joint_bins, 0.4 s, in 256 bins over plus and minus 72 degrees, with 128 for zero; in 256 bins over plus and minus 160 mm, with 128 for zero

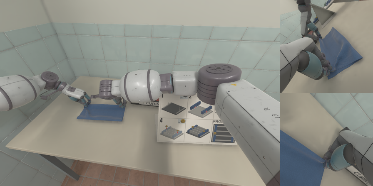R joints 110 5 -104 90 47 -85 90, 723 182 36, -1 -17 -98, 100 -2 -1, 0, tips 18 52 154, 29 63 155, 6 62 155. L joints 92 67 -81 78 134 -65 -99, 712 437 33, 17 -18 -97, 0 98 -18, 0, tips 17 -50 153, 32 -58 154, 6 -64 156. Torso joints 461. Base. Head 6 40. Camera 211 8 589, 76 7 -64, 10 -100 0

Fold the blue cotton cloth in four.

128 128 127 128 128 129 128 0 128 128 128 128 128 128 128 128 128 128 128 128 128 128 128 128 1 128 128 128 128 128 128 128 128 128 128 128 128 128 128 128
